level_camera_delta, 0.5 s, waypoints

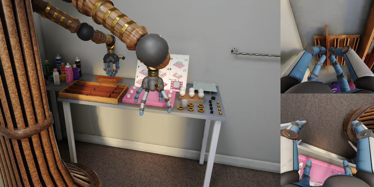R 75 558 1108, 0 100 0, -84 0 55, 195, tips 0 -110 179, 109 0 179, 0 109 179, -109 0 179. L -233 589 1752, 0 100 -1, 51 -1 -86, 21, tips 0 20 179, 20 0 179, 1 -20 179, -20 0 179. Base. Camera 653, 1 40 92, 100 -2 0

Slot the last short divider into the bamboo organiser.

R500500500500500500500t500500500 L493527502500501500500t500500500i500500500m500500500r500500501 B500500500
